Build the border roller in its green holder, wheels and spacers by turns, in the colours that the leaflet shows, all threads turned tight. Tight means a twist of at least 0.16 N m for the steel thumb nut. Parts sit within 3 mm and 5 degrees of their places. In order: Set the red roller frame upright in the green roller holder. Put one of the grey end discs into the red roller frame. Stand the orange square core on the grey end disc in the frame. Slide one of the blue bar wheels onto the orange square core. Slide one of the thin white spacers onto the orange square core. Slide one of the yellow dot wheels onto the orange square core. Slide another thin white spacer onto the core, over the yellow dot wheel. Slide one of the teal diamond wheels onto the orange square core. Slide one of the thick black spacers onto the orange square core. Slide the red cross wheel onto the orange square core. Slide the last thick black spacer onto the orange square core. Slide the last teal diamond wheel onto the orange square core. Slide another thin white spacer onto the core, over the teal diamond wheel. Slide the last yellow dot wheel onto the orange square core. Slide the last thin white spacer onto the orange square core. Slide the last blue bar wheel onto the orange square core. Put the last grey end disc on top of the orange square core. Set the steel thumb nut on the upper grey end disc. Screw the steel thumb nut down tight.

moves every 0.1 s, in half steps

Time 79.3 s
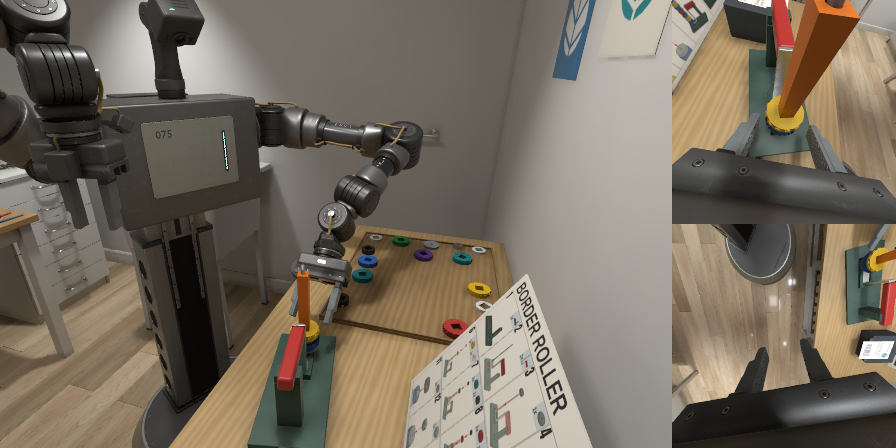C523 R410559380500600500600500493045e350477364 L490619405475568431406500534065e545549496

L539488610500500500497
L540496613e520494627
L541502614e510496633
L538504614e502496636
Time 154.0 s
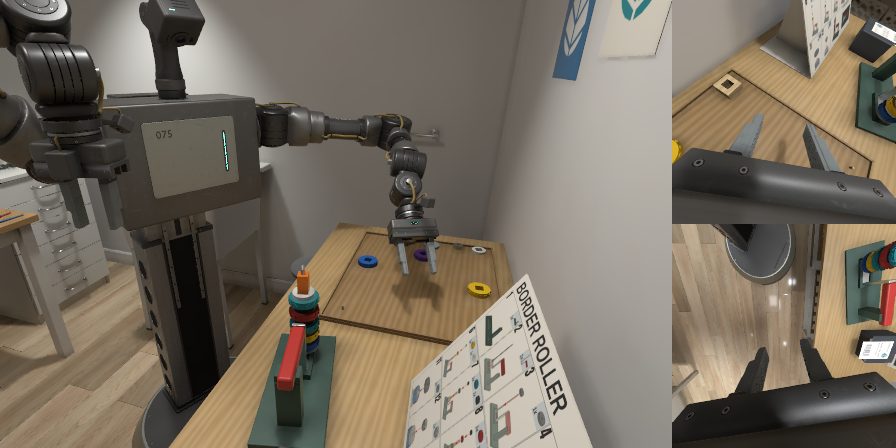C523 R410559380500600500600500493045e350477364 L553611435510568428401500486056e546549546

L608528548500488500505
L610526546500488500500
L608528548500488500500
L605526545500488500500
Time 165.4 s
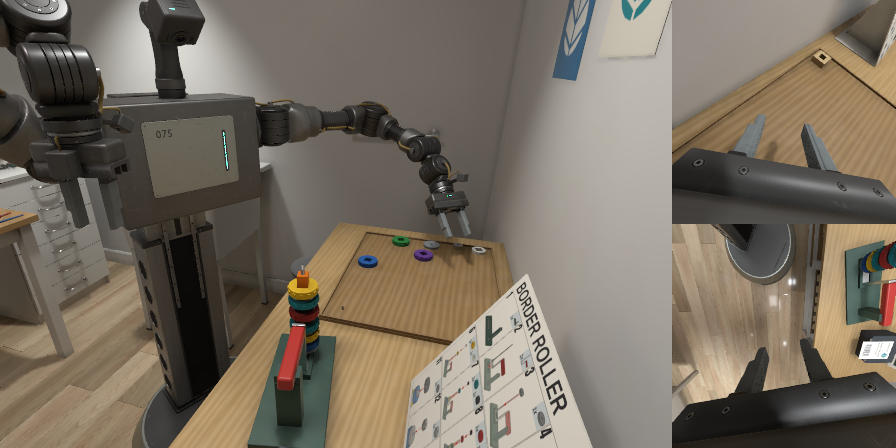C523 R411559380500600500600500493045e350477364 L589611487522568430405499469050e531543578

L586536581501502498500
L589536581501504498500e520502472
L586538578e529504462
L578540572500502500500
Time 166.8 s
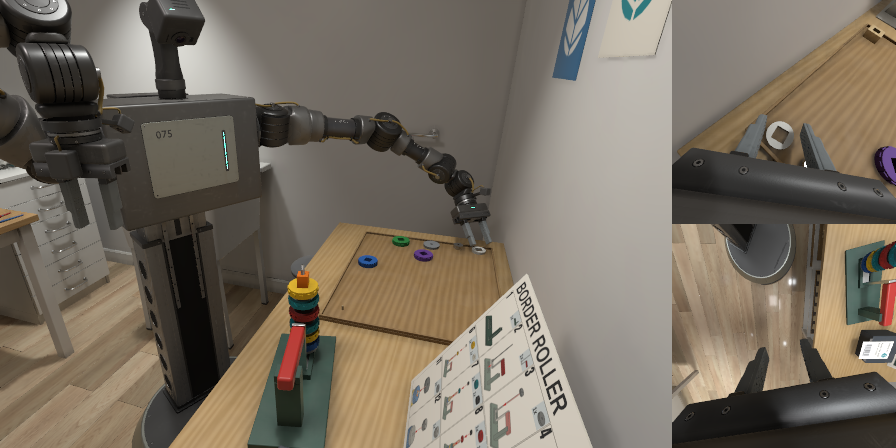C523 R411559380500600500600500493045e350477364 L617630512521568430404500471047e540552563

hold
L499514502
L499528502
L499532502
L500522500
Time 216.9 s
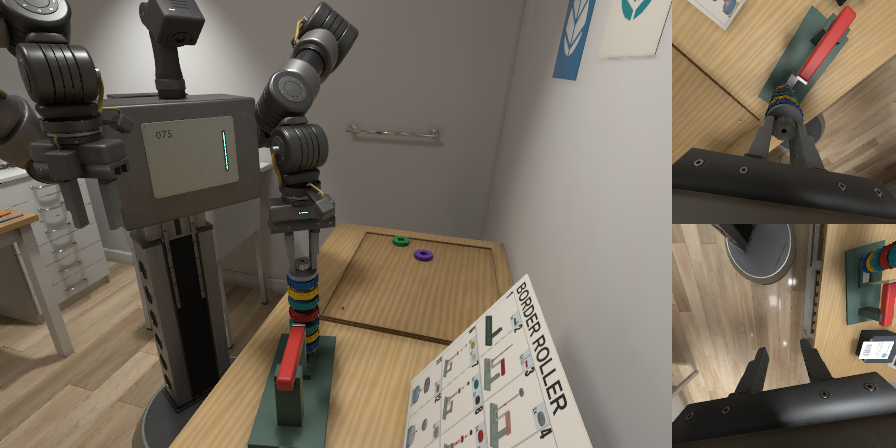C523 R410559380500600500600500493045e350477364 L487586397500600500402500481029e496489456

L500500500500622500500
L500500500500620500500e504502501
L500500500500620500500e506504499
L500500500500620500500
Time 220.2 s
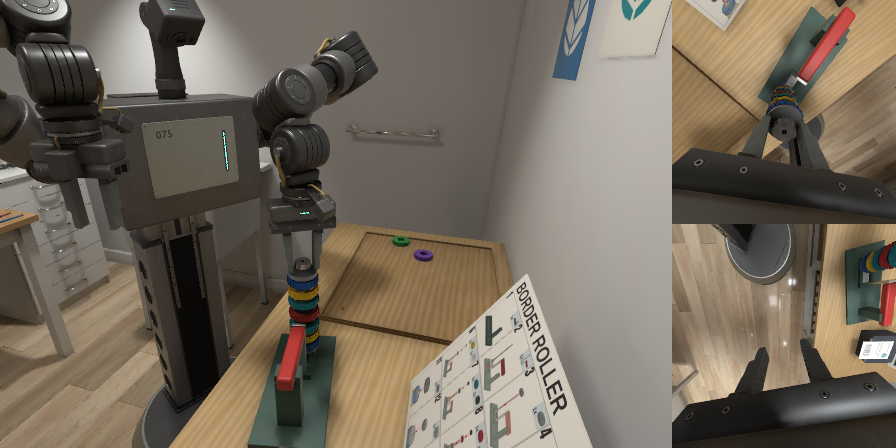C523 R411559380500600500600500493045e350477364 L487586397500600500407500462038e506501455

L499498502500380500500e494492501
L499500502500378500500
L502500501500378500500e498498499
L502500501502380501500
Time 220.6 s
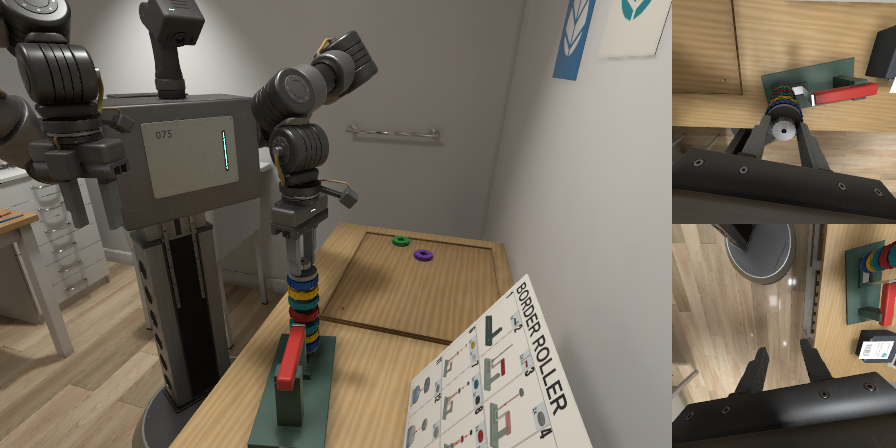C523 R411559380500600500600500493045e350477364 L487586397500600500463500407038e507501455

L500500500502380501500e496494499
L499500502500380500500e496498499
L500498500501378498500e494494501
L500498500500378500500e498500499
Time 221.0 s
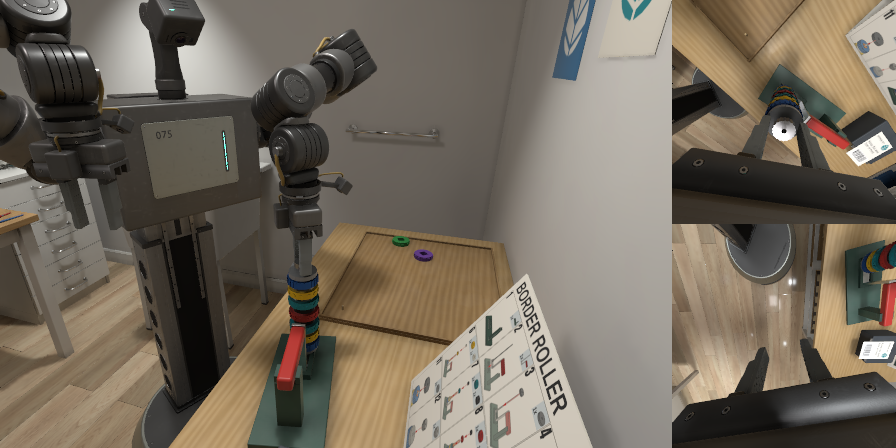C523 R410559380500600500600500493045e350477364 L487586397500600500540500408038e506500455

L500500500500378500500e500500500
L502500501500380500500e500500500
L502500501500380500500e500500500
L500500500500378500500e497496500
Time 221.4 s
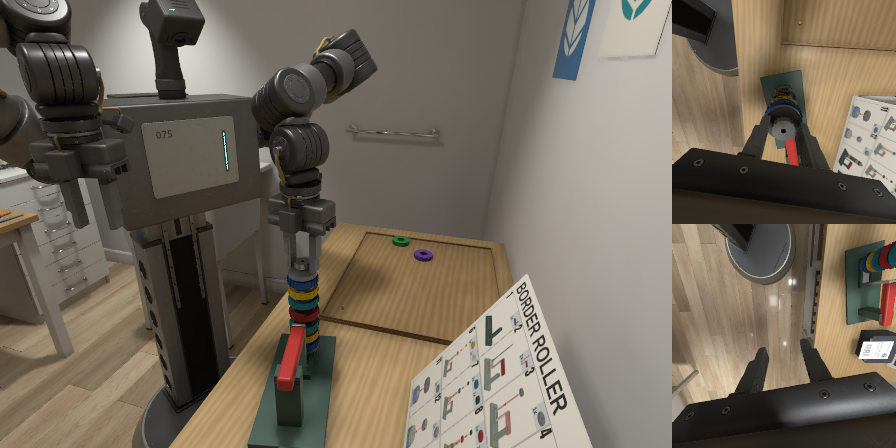C523 R411559380500600500600500493045e350477364 L487586397500600500594500465038e506500455

L500500500500378500500e500500500
L499500502500390500500
L500498500500410500500
L500500500500438500500
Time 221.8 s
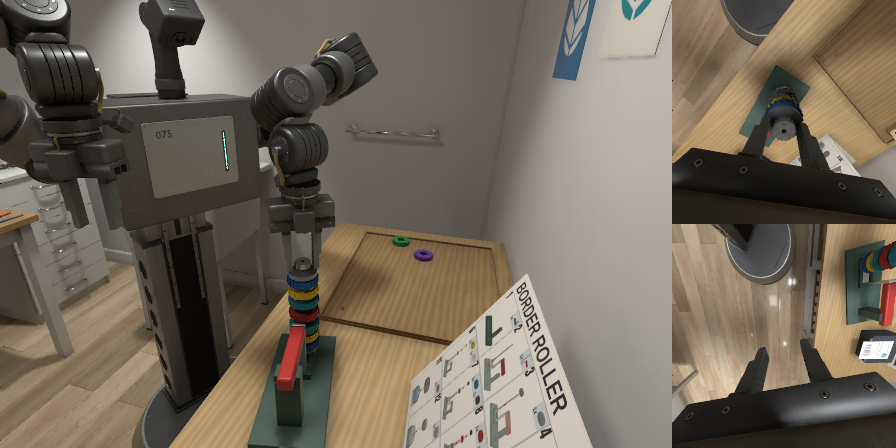C523 R410559380500600500600500493045e350477364 L487586397500600500595500531038e507501454

L500500500500468500500
hold
hold
L500500500500500500462
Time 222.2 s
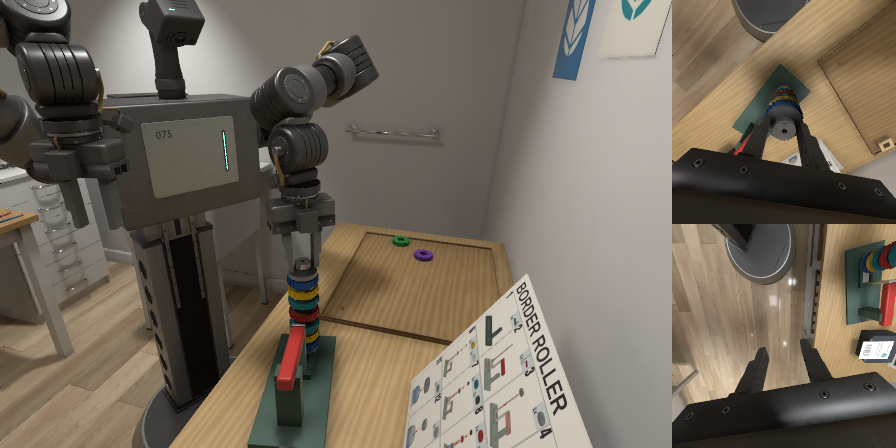C523 R410559380500600500600500493045e350477364 L487586397500600500592500539038e507502454

hold
hold
hold
L500500500500524500500
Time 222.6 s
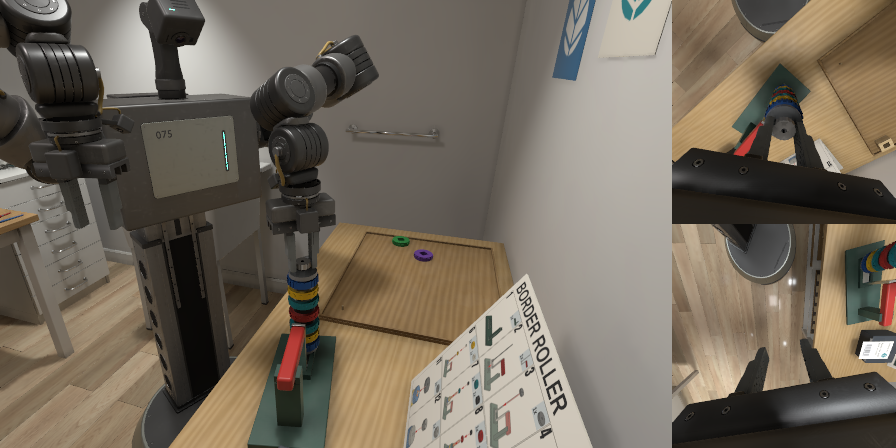C523 R411559380500600500600500493045e350477364 L487586397500600500592500539028e507502454

L500500500500568500500e492482504
L500500500500604500500
L500500500500620500500
L500500500500620500500e485474506
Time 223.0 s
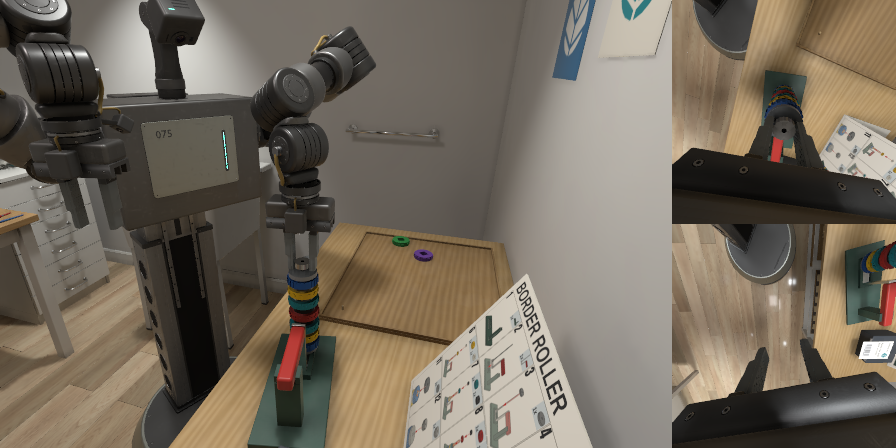C523 R410559380500600500600500493045e350477364 L487586397500600500597500475028e505499455

L500500500500622500500
L500500500500620500500
L500500500500620500500e481474505
L500500500500620500500
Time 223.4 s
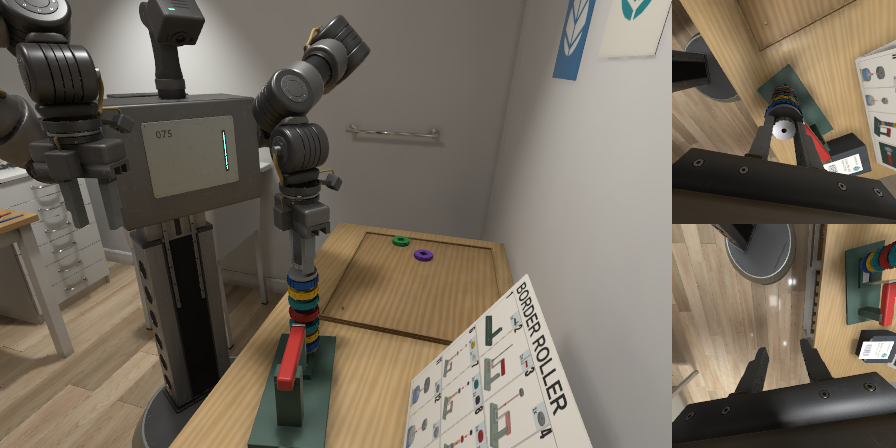C523 R410559380500600500600500493045e350477364 L487586397500600500550500413028e502494455

L500500500500622500500
L500500500500622500500
L500500500500622500500e473474501
L500500500500620500500e480482502
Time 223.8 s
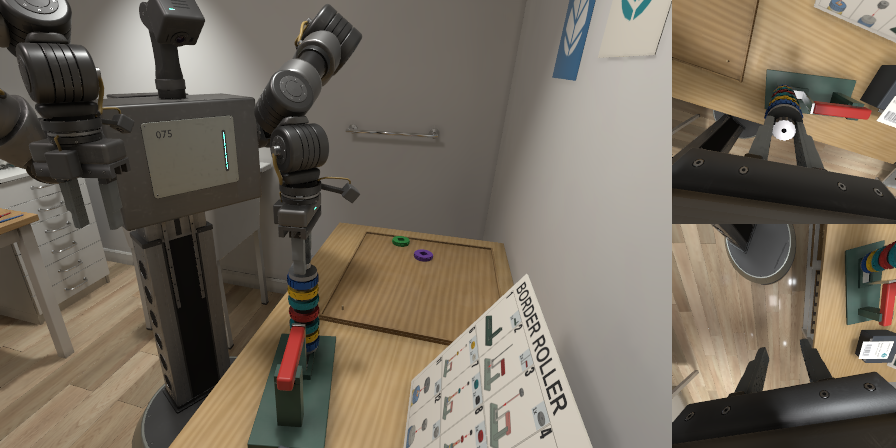C523 R411559380500600500600500493045e350477364 L487586397500600500472500404028e498490456

L500500500500622500500e490492500
L500500500500620500500e500500500
L500500500500622500500e501502498
L500500500500622500500
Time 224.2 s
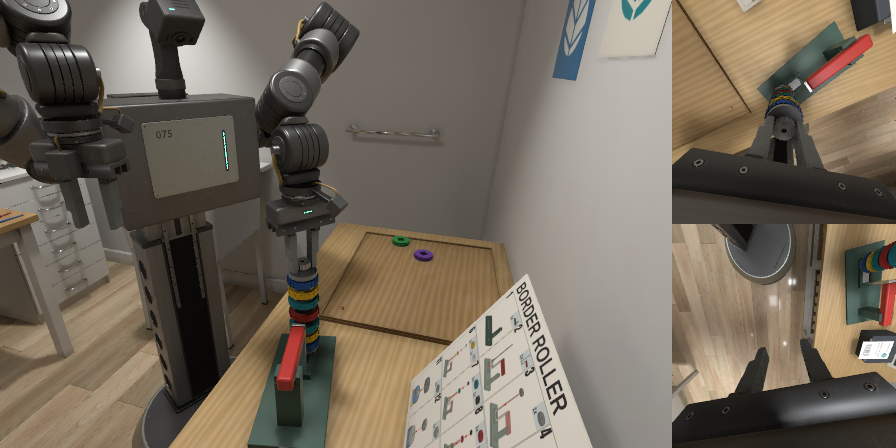C523 R411559380500600500600500493045e350477364 L487586397500600500412500453028e497489456

L500502500500622500500e498500499
L500502500500622500500e503504500
L500502500500620500500e503504500
L500502500500622500500e503502500
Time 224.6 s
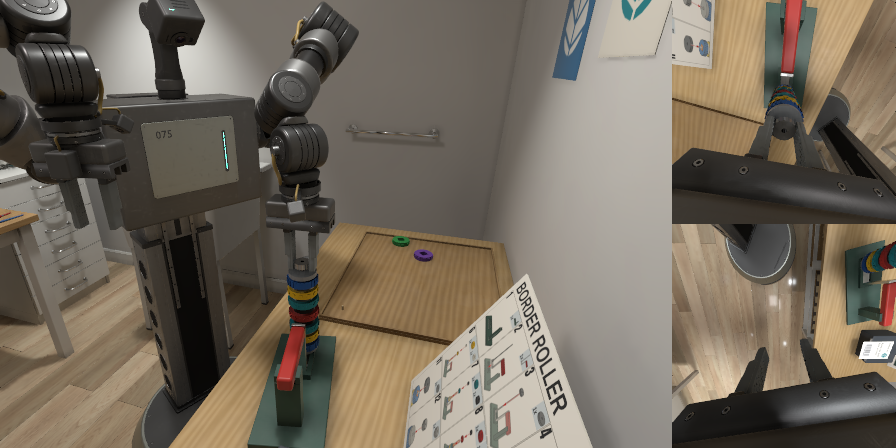C523 R410559380500600500600500493045e350477364 L487586397500600500405500530028e496489456

L500502500500622500500e500500500
L500502500500620500500e500500500
L500502500500620500500e500500500
L500502500500622500500e503502500
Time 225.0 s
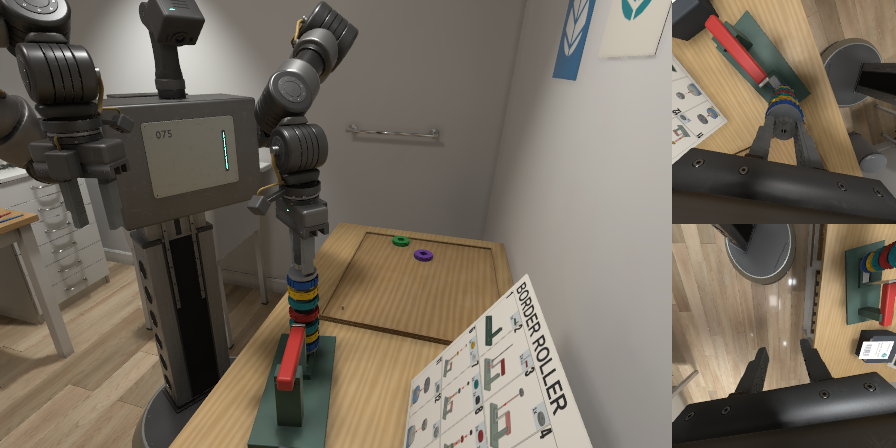C523 R410559380500600500600500493045e350477364 L487586397500600500455500589028e496488456

L500502500500622500500e500502500
L500502500500612500500
L500502500500592500500
L500502500500562500500
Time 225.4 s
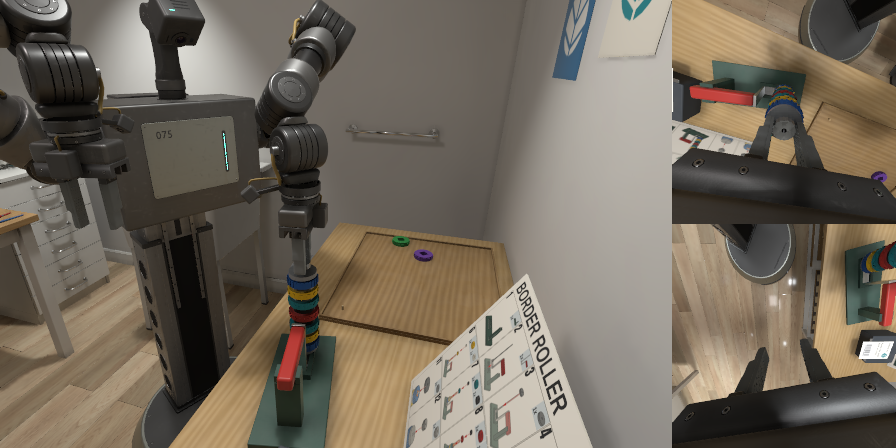C523 R411559380500600500600500493045e350477364 L487586397500600500516500599028e495488456

L500502500500532500500
hold
hold
hold
L500502500500498500510
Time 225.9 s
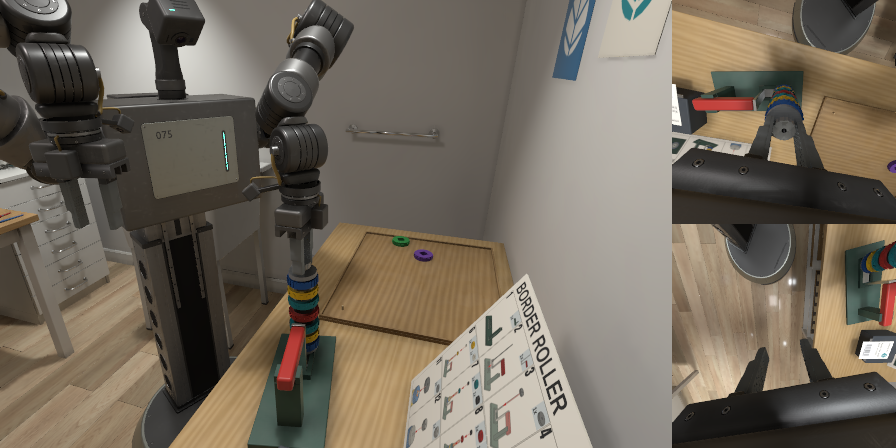C523 R411559380500600500600500493045e350477364 L487586397500600500530500596028e494487456

hold
hold
hold
L500498500500476500500
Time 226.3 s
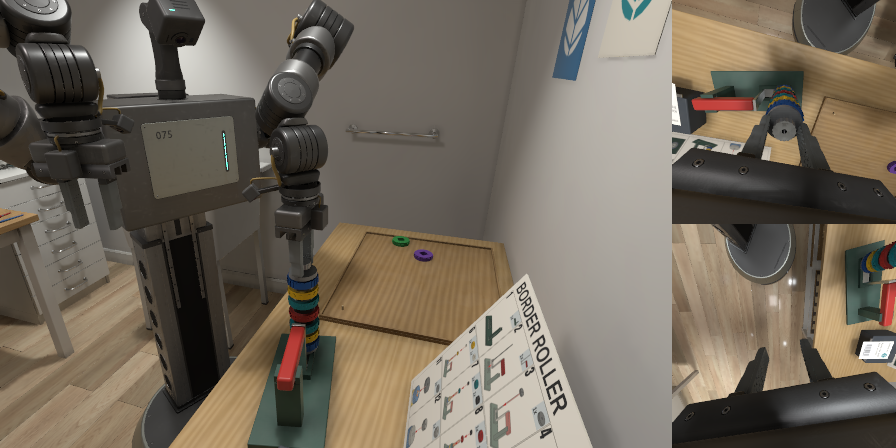C523 R411559380500600500600500493045e350477364 L487586397500600500529500596038e494487456

L500498500500434500500
L500498500500398500500
L502500501500380500500
L502500501500378500500
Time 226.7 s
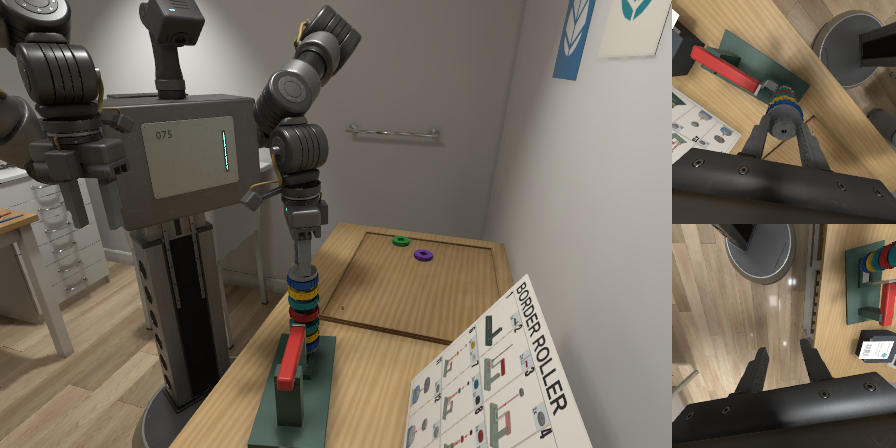C523 R410559380500600500600500493045e350477364 L487586397500600500475500597038e498490456

L500500500500378500500
L499500502500378500500
L500500500500378500500
L500500500500378500500
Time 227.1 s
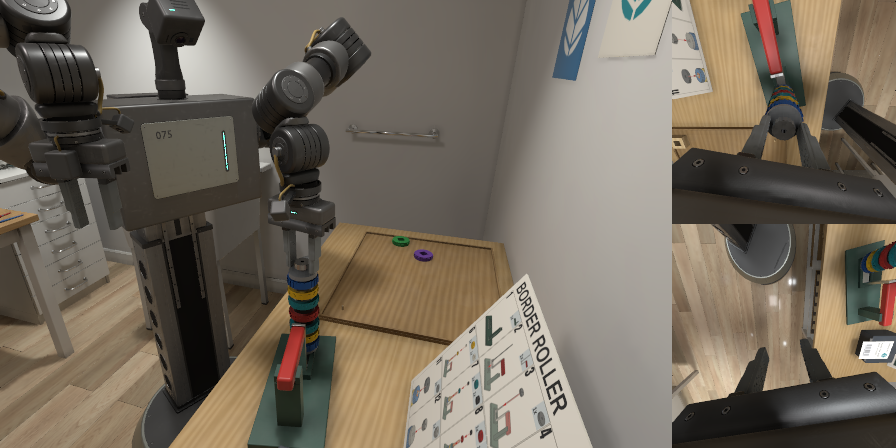C523 R410559380500600500600500493045e350477364 L487586397500600500413500549038e503495455

L500500500500380500500
L500500500500380500500e514520496
L500500500501380498500
L499500502501378498500e504508498
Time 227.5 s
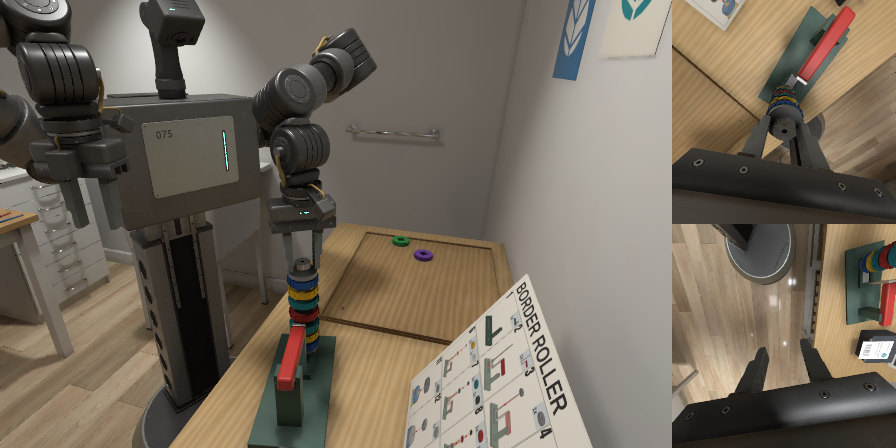C523 R411559380500600500600500493045e350477364 L487586397500600500407500462038e506500455

L499500502500378500500e504504501
L500500500500380500500e499496502
L500498500500380500500
L500498500500380500500e498498499
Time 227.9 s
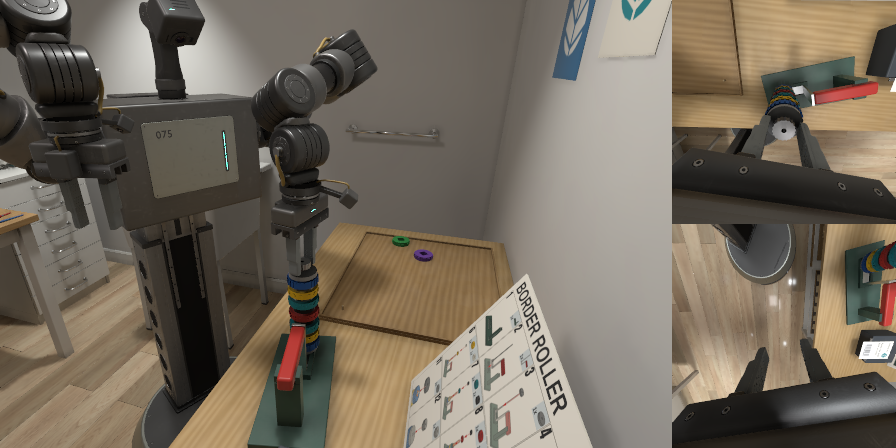C523 R410559380500600500600500493045e350477364 L487586397500600500453500412038e506500455

L500500500500378500500
L500500500500378500500e497494500
L499500502500378500500e497498500
L502498501500378500500e494492501
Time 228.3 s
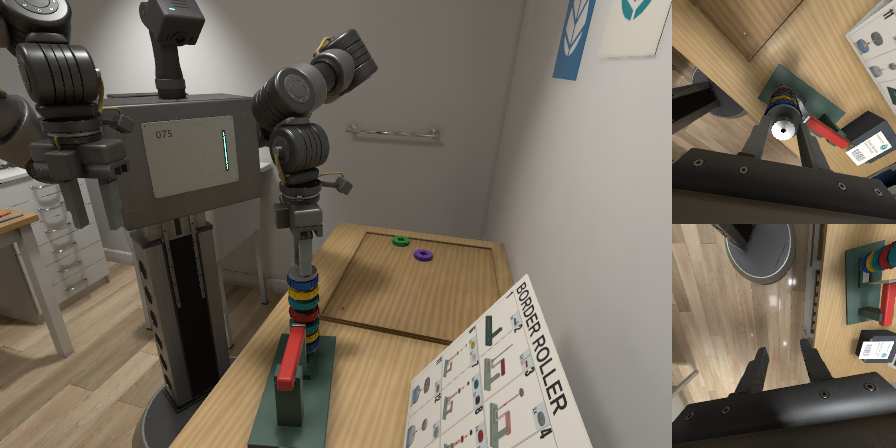C523 R411559380500600500600500493045e350477364 L487586397500600499540499408038e506500455

L499500502502378501500e498500499
L500500500500378500500e498500499
L500500500500380500500e498500499
L502500501500380500500e500502500
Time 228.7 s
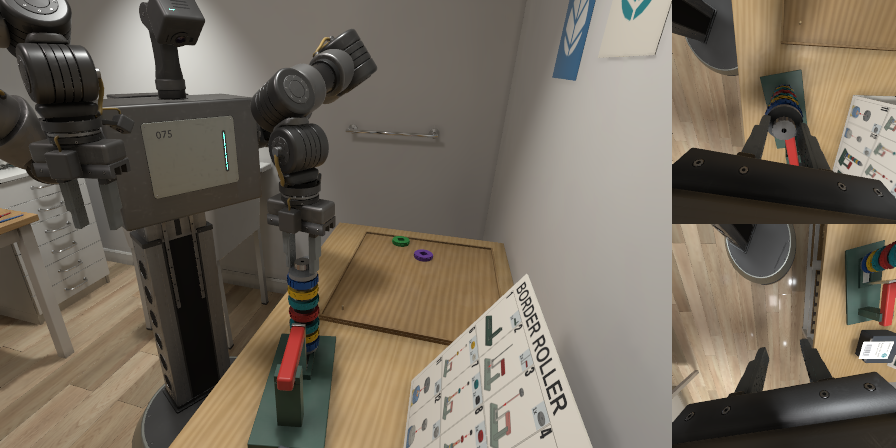C523 R411559380500600500600500493045e350477364 L487586397500600500593500464038e506500455

L502498501500378500500e502500501
L500500500500388500500e500500500
L500500500500408500500
L499500502500438500500
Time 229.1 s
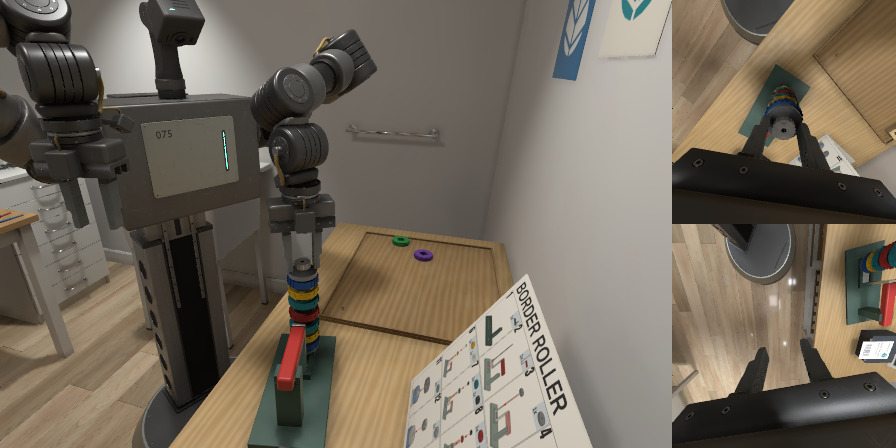C523 R410559380500600500600500493045e350477364 L487586397501600500595500532038e506500454

L500500500500470500500
hold
L500500500
L499498502500500500462
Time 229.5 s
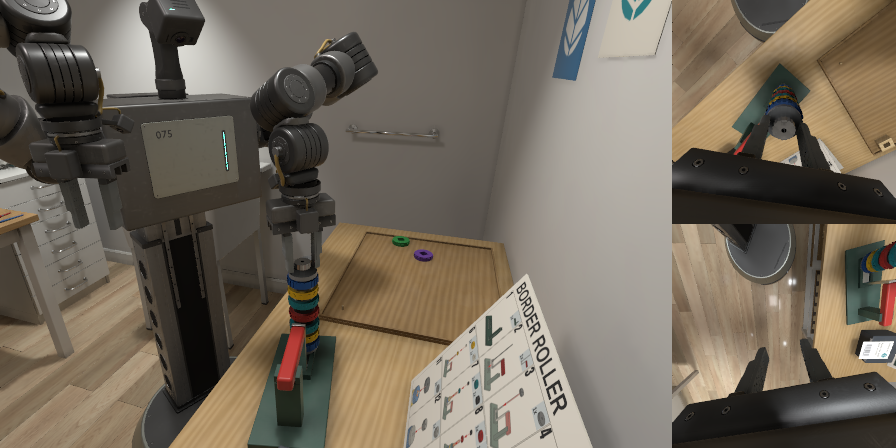C523 R411559380500600500600500493045e350477364 L487586397501600500592500539038e506501454

hold
hold
hold
hold
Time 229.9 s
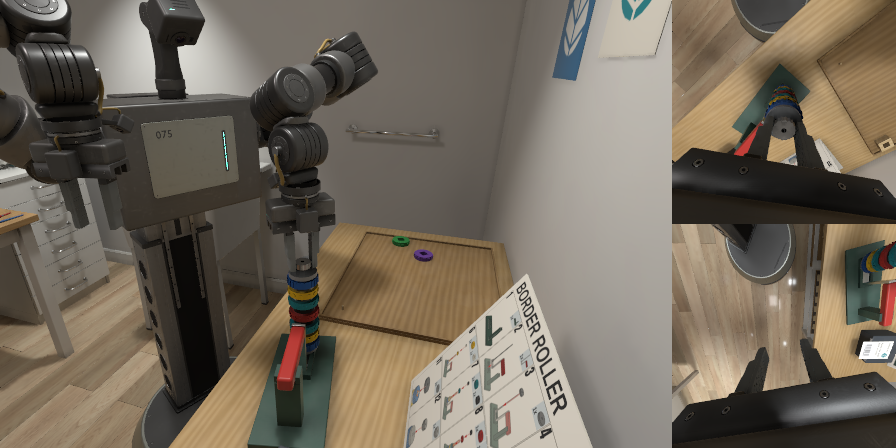C523 R411559380500600500600500493045e350477364 L487586397501600500592500539029e506501454

L500500500
L500500500500524500500
L500500500500566500500e492484504
L500502500500604500500
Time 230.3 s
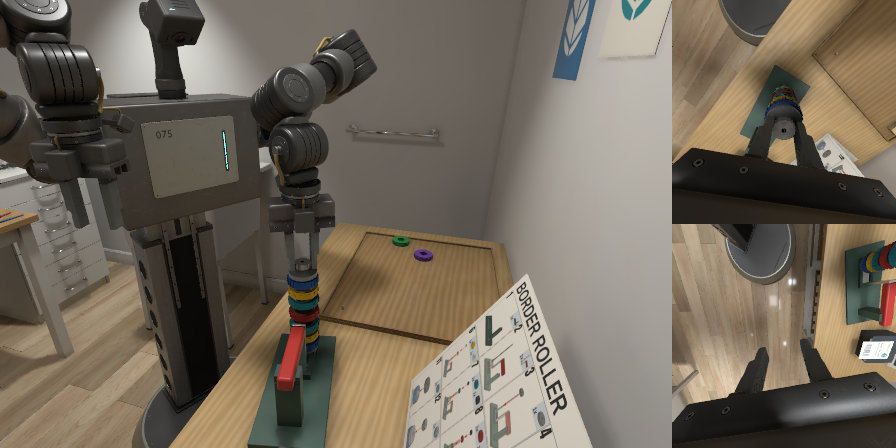C523 R411559380500600500600500493045e350477364 L487586397500600500599500514029e506500455

L500502500500620500500e483472504
L500502500500620500500
L500502500500620500500
L500502500500620500500e479476503
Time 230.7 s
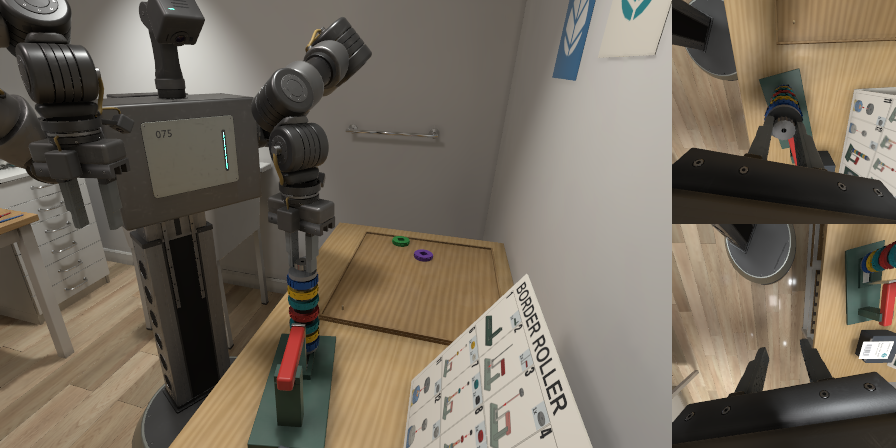C523 R410559380500600500600500493045e350477364 L487586397500600500580499439029e503495455

L500502500502622501500
L500502500500622500500
L500502500500622500500
L500502500500620500500
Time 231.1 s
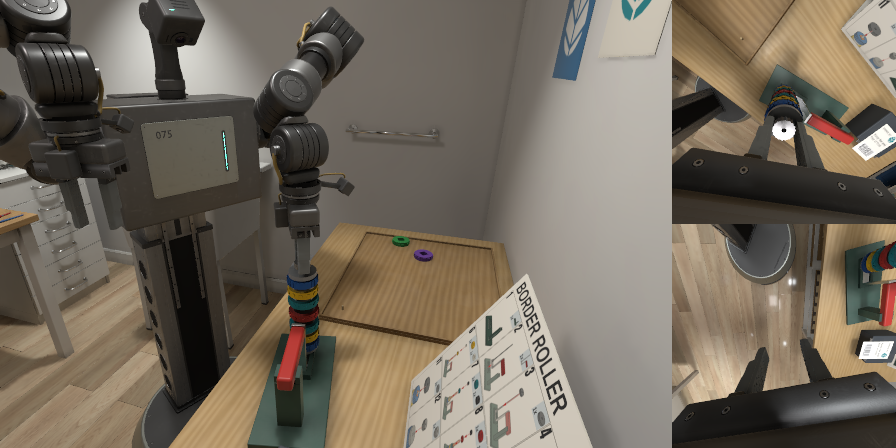C523 R410559380500600500600500493045e350477364 L487586397500600500512500401029e499491456

L500502500500622500500
L500502500500622500500e490490500
L500502500500622500500e496496499
L500502500500620500500e503502500
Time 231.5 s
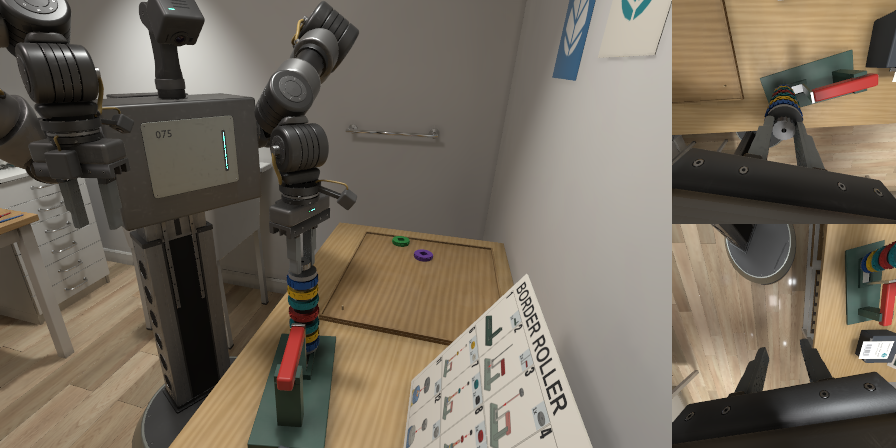C523 R410559380500600500600500493045e350477364 L487586397500600500437500422029e497488456

L500502500500622500500
L500502500500622500500e500502500
L500502500500622500500e506506499
L502502501500620500500
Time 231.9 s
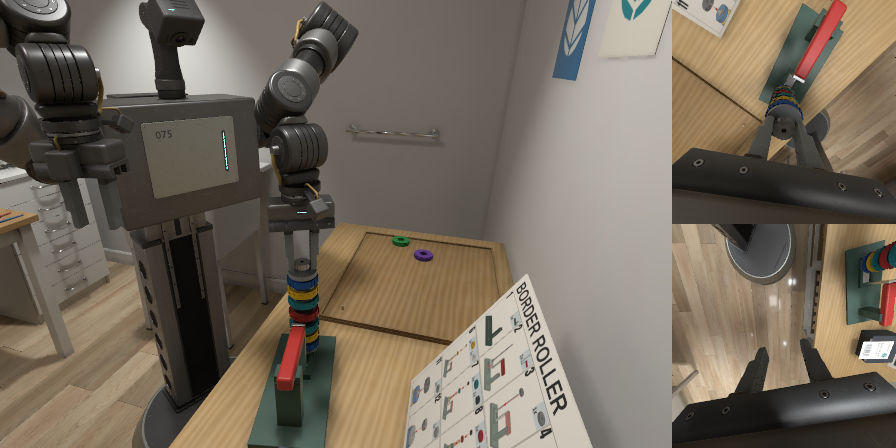C523 R410559380500600500600500493045e350477364 L487586397500600500400500491029e496489456

L502502501500620500500e503500500
L502502501500622500500e502500501
L500502500500622500500e503502500
L500502500500622500500e500502500
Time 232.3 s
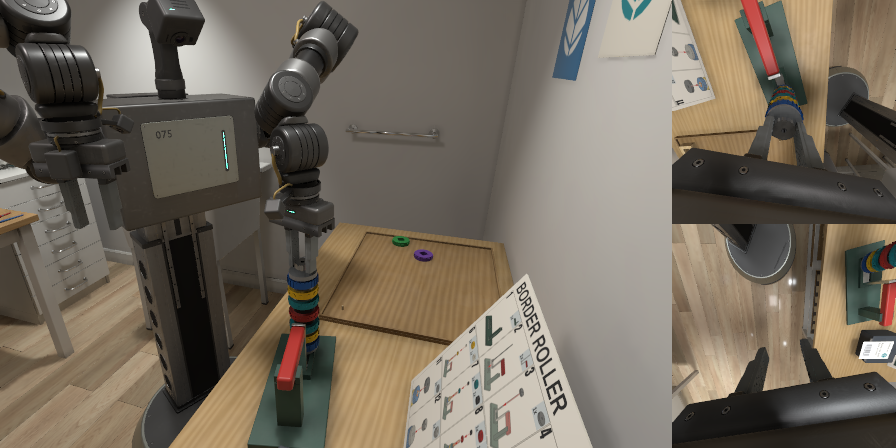C523 R410559380500600500600500493045e350477364 L487586397500600500424500565029e496488456

L500502500500620500500e503502500
L500502500500620500500e502502501
L502502501500620500500e503502500
L502502501500610500500
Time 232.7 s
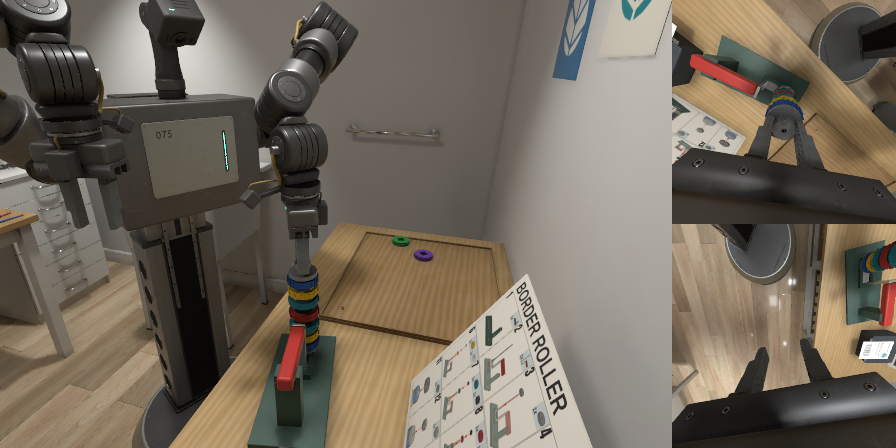C523 R410559380500600500600500493045e350477364 L487586397500600500492500600029e496489456

L500502500500592500500
L500502500500562500500
L500502500500532500500
hold
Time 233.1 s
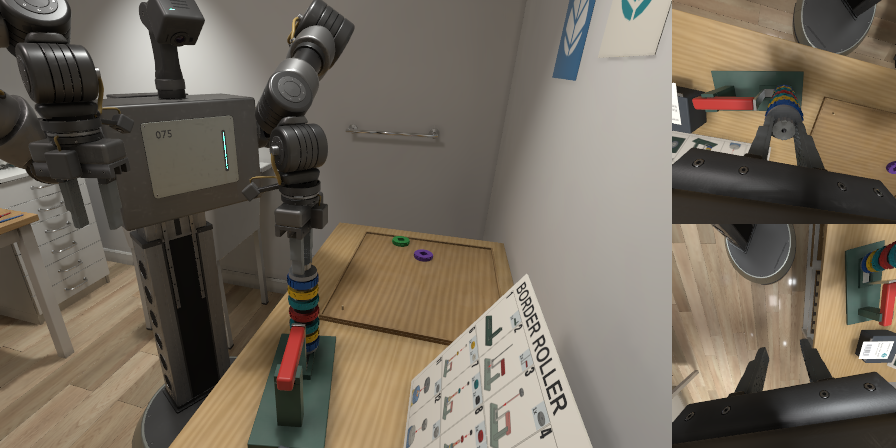C523 R410559380500600500600500493045e350477364 L487586397500600500529500596029e494487456

hold
hold
L500502500500498500510
L500502500500498500509
hold
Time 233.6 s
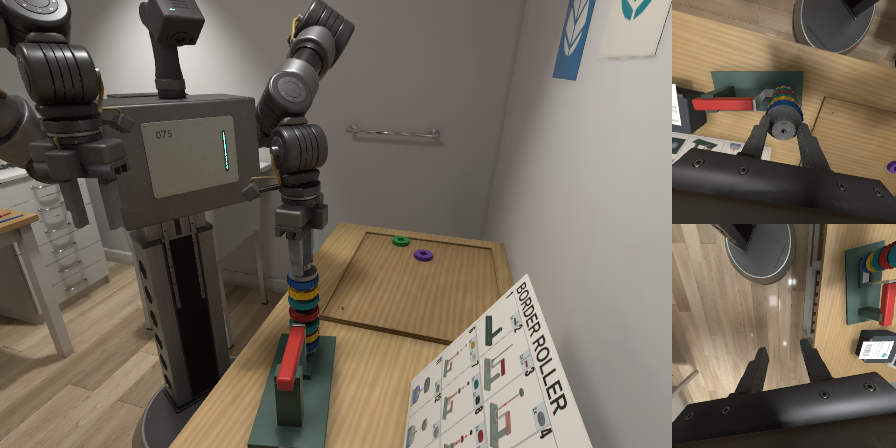C523 R410559380500600500600500493045e350477364 L487586397500600500529500596038e494487456

hold
L500500500500476500500
L500498500500434500500
L500500500500398500500
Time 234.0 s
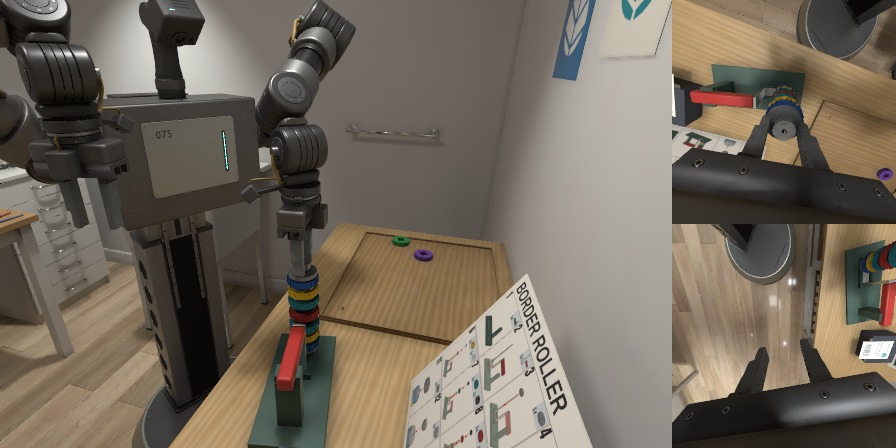C523 R410559380500600500600500493045e350477364 L487586397500600500520500598038e495488456

L502500501500382500500
L502500501500380500500
L500500500500378500500
L500500500500378500500
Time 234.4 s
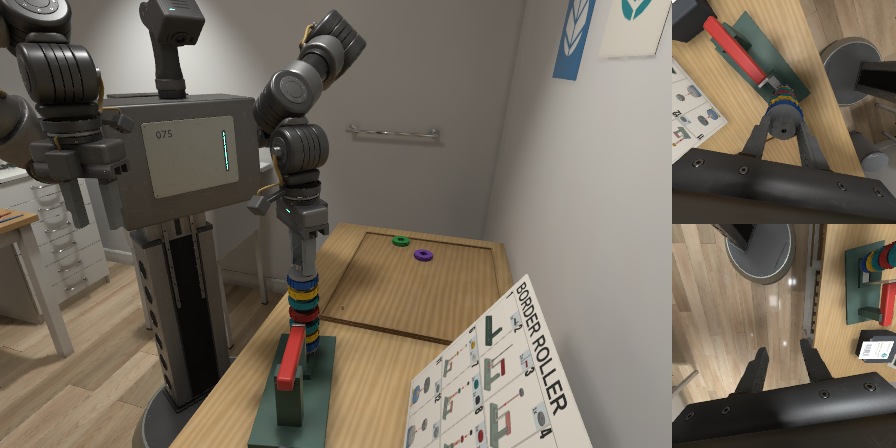C523 R411559380500600500600500493045e350477364 L487586397500600500439500579038e501493455

L500500500500378500500
L500500500500378500500
L500498500500378500500
L500500500500380500500
